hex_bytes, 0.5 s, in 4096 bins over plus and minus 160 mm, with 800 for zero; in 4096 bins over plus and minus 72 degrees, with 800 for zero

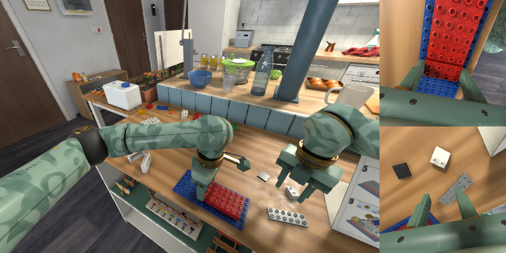R 273 374 234, -1 100 0, 63 0 -77, 45. L 51 415 271, 0 100 0, -52 0 -85, 62. Base. Head 15 35. Camera 448, 0 57 82, 100 0 0

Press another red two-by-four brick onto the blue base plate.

8008008008008008009668117EE80580080080085F800800800800800
